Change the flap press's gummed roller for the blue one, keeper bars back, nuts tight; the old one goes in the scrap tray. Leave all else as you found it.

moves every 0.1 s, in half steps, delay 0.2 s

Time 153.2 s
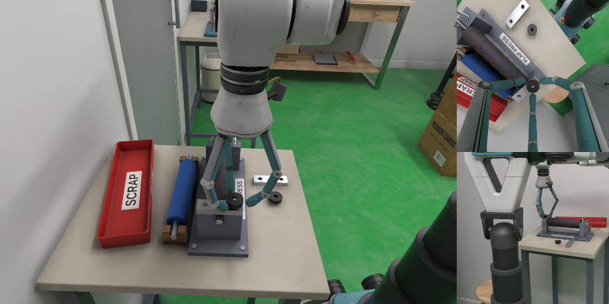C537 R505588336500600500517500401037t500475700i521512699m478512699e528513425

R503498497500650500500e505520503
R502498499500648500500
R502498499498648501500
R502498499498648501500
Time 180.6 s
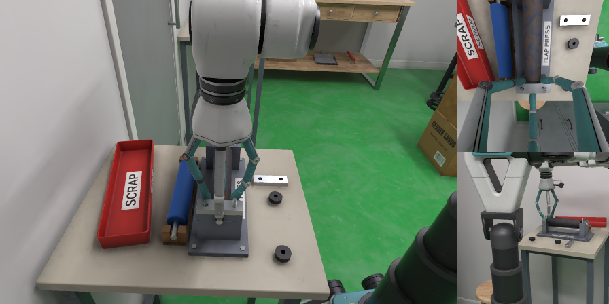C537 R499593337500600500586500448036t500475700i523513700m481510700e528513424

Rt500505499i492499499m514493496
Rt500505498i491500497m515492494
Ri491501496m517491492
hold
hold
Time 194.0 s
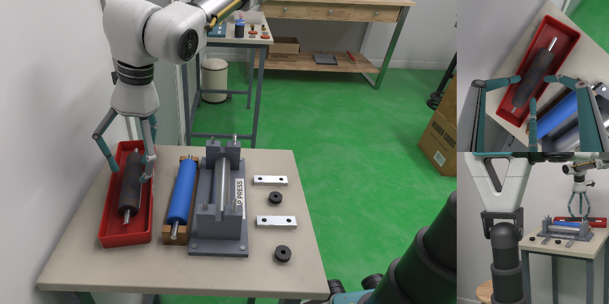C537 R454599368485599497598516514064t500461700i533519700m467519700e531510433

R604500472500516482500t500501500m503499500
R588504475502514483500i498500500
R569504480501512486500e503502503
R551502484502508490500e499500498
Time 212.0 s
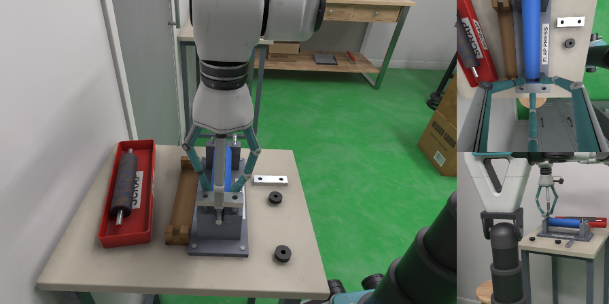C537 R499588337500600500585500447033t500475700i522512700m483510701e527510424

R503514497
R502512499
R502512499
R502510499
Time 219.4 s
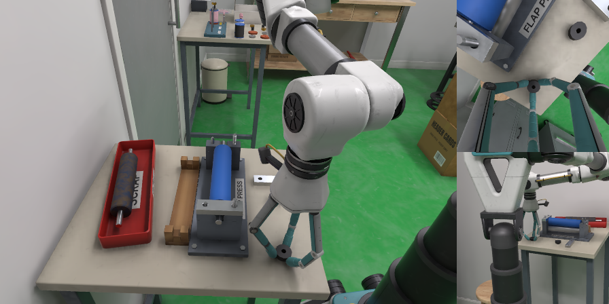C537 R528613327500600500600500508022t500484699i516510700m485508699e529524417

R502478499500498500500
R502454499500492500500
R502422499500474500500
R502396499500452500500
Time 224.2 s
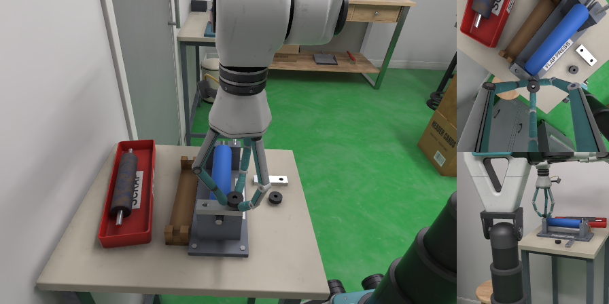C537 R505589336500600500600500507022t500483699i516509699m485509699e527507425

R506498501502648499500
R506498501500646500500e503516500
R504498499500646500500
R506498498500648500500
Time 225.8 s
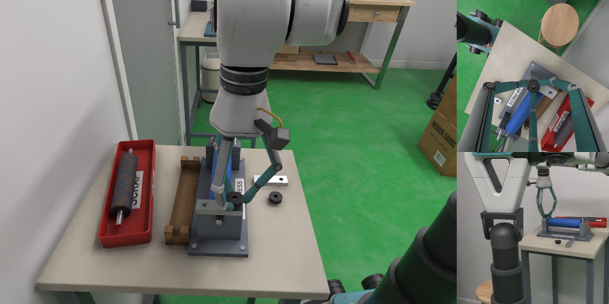C537 R506589336500600500400500510022t500483699i516509699m485509699e530520424

R500498497500648500500
R500496497500622500500
R500498497500578500500
hold
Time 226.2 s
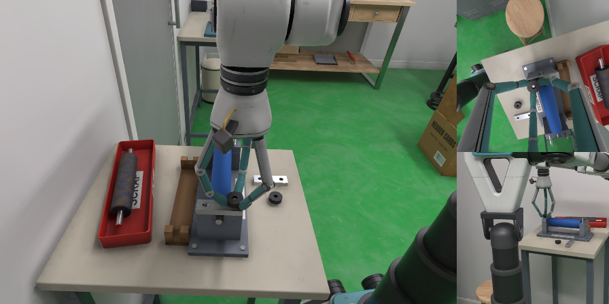C537 R506589336500600500440500580022t500483699i517509699m486509699e531524423

hold
hold
hold
R502496499501496502500t501513496i477489491m520490492
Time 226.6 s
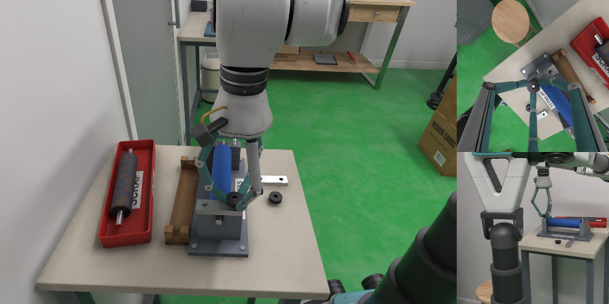C537 R506589336500600500461500592022t500483699i516509699m485509699e531526423

R502496499501492502500t500504499i492496498m507497498
R502496499501490502500t500499500i501500500m500501500
R502498499500482500500t500499500i501501500m499501500
R502498499500446500500t500499500i502501500m499501500
R502498499500404500500t500498500m499501500
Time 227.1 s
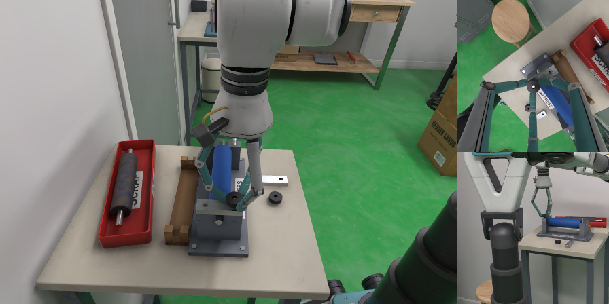C537 R506589336500600500458500591025t500482699i517510700m484510699e531526423

R502498499500372500500t500495500i504502500m496503500e495472512
R502498499500358500500t500494500
R502498499500354500500t500496500
R502496499500352500500
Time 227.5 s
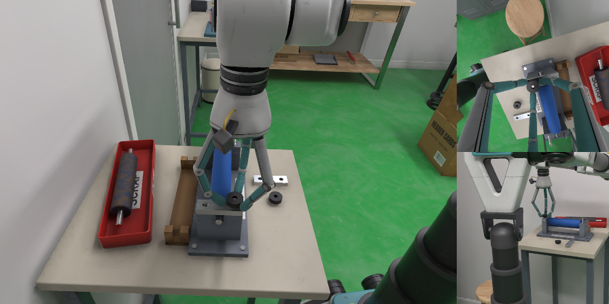C537 R506589336500600500425500566030t500479699i520511700m482511699e531524424

R504498499500352500500m499500500e494472505
R502496499500352500500
R504498499500352500500
R502496499500352500500
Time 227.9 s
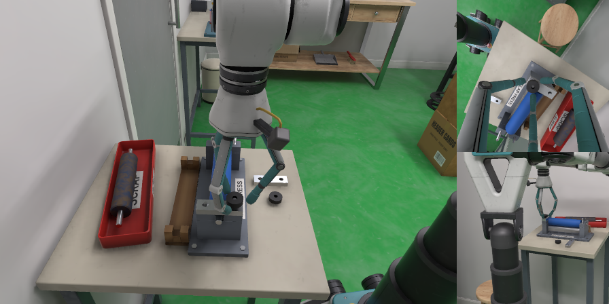C537 R505588336500600500401500489038t500475699i522512700m479513699e530520424

R503498497500350500500
R502498499501350502500e495474504
R503498497501352502500
R503498497501352502500
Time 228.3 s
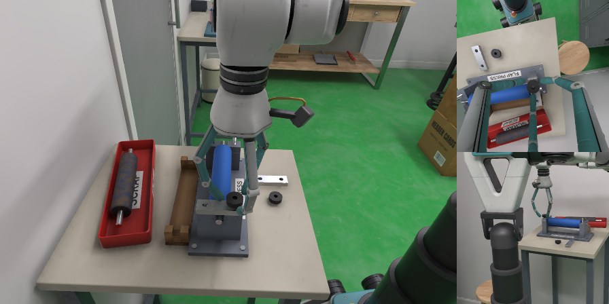C537 R506588336500600500441500419038t500475699i522512700m478513699e529516425

R503496497500352500500
R502498499500352500500
R502498499500352500500e497478503
R502498499500352500500
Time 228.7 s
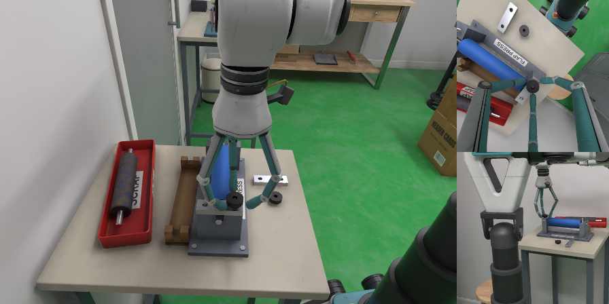C537 R506588336500600500521500402038t500475699i522512700m478513699e528512425

R503498497500352500500
R503496497500352500500
R503498497501352502500
R502496499500352503500e499482506
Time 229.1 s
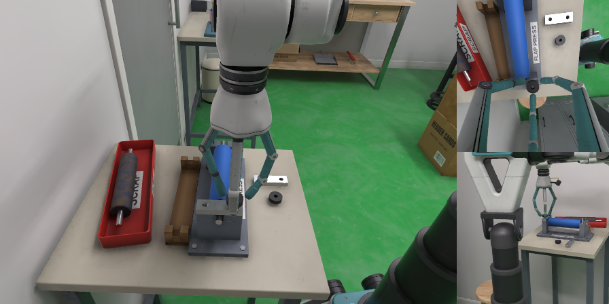C537 R505588336500600500587500450038t500475699i522512700m478513699e527509425

R502498499501352502500
R502496499500352500500
R503498497500352500500
R503498497500358500500e498482501
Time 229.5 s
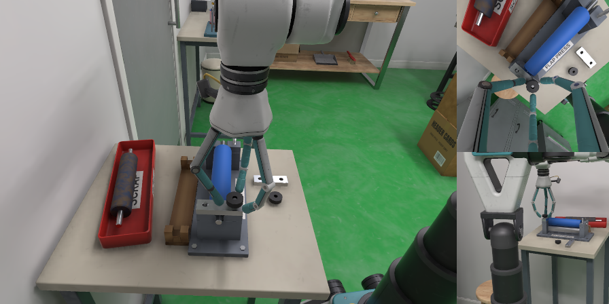C537 R505588336500600500595500531038t500475699i522512700m478513699e527506425

R503498500500398500500
R503496500500442500500
R503498497
hold
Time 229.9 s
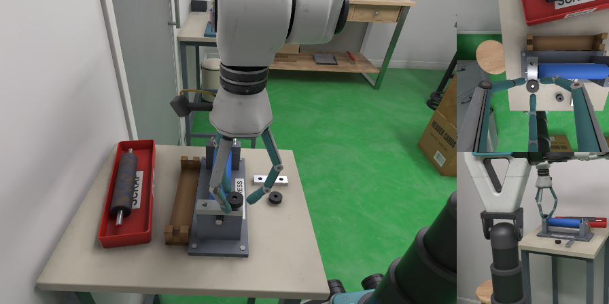C537 R505588336500600500546500589038t500475699i522512700m478513699e526503424

hold
hold
R502498499501504502500t500505500i495498500m504497500
R502498499501508502500
R502498499500510500500t500505500i495498500m504497500
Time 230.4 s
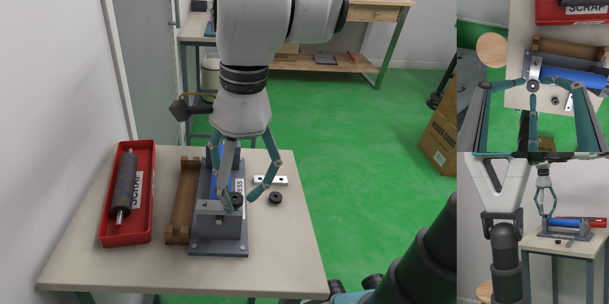C537 R506588336500600500537500593038t500475699i522512700m478513700e526503424

R503498497500510500500t500505500i496497500m504498500
R503498497500510500500t500505500i496497500m504498500
R504498499500518500500t500499500i499499500m501500500
R503498500500554500500t500511496i486492495m513492495
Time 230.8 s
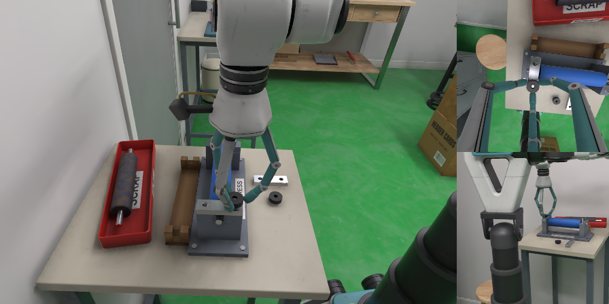C537 R505588336500600500542500591027t500480700i517510700m482510700e526503424

R503498500500596500500t500522491i472484487m527484488
R502498499500628500500t500524491i470485487m527484488
R502498499500642500500i471485487e503512503
R503498500500648500500t500525491i467482485m529483486
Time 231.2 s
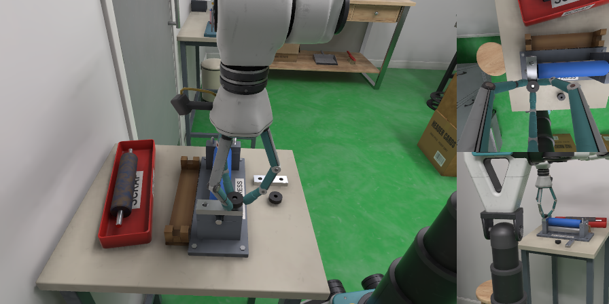C537 R506588336500600500563500578023t500482699i516508699m485509699e527504424

R503496500500648500500t500527489i465480482m533481483
R503498500500648500500t500529488i463479480m535480482
R504496499500648500500i464479481m536481482
R504496499500648500500t500528489i464478481
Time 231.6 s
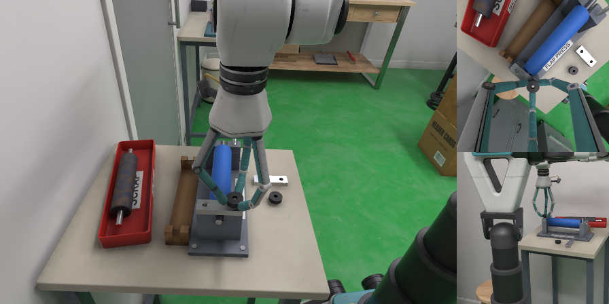C537 R505588336500600500600500508022t500483698i515509699m485508699e527506425

R504496499500648500500e504518502
R504496499500648500500
R504496499500648500500
R503496497500648500500i464477481m537482482e504516502
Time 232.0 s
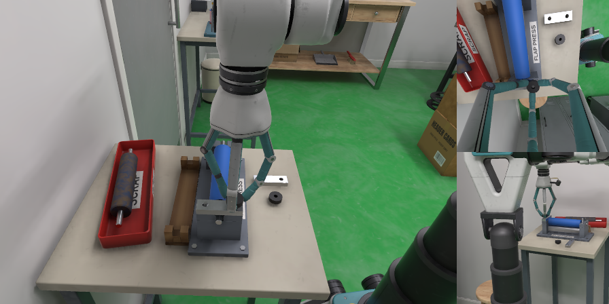C537 R505589336500600500573500432021t500483698i515510699m484507699e528510425

R503496497500648500500
R503496497500648500500
R503496497500650500500
R503496497500650500500e505520503
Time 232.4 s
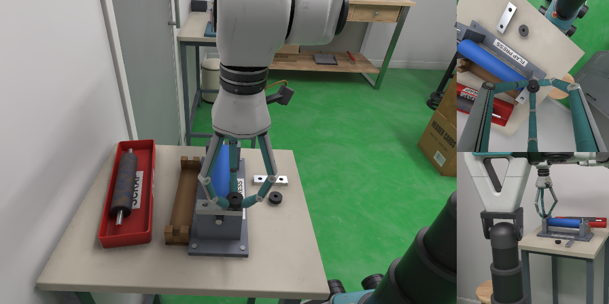C537 R505589336500600500499500400021t500483698i515509699m485508699e528513425

R503496497500648500500
R503496497500648500500
R503496497500648500500
R503498497500648500500e506522501
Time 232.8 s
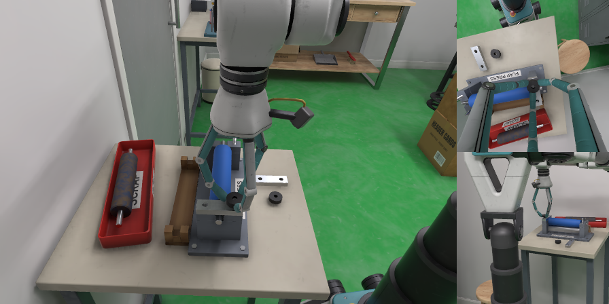C537 R505589336500600500425500434021t500483698i515509699m485508699e529517425

R503496497500648500500
R503498497500648500500
R502496499500648500500
R502496499500648500500e510526502
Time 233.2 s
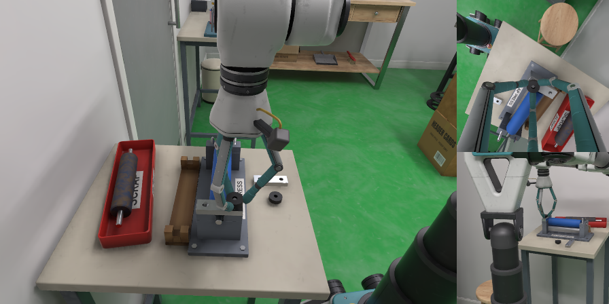C537 R506589336500600500401500511021t500483698i515509699m485508699e530520424

R502496499500642500500
R502498499500602500500
R502498499500558500500
R502496499
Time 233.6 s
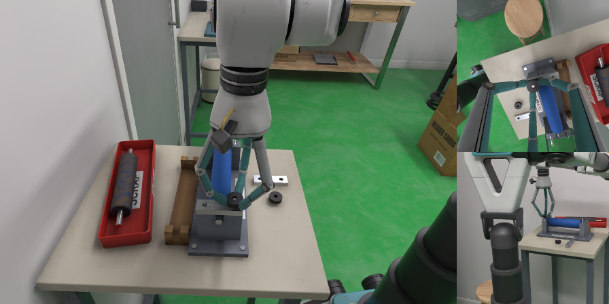C537 R506589336500600500441500581021t500483698i516509699m486508699e531525423

hold
hold
hold
R502496499498496501500t500514496i480488492m519491493
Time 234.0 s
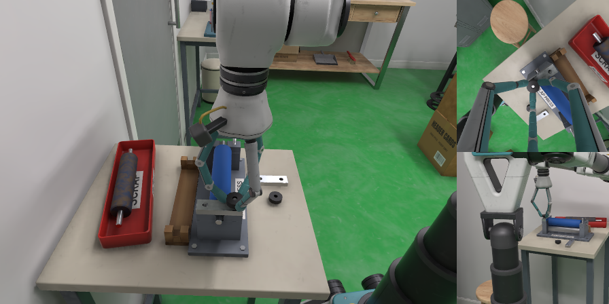C537 R506589336500600500463500593021t500483698i516509699m485508699e531526423

R502496499498494501500t500501500i500500501m500500501
R502496499500490500500t500499500i501500500m499500500
R502498499500482500500t500499500i501501500m499501500
R502498499500446500500t500499499i501501499m499501499
R502498499501404502500t500498499i502501499m499502499e495478507
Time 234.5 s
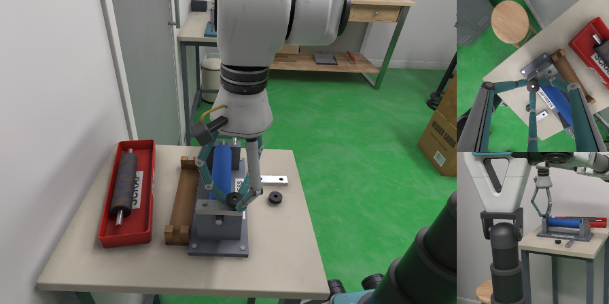C537 R506588336500600499461500592025t500481699i517510700m483509700e531526423

R502498499501372502500t500495500i505502500m496503500
R503498497501358502500t500495501m496503500
R503500497500354500500t500497501
R503498497500352500500e494470508
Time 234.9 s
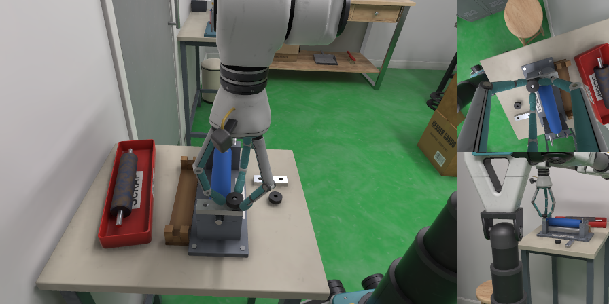C537 R505588336500600500426500568031t500478698i519511699m481511699e531524424

R504498499500352500500
R502496499501352502500
R502498499501352502500
R502498499501352502500
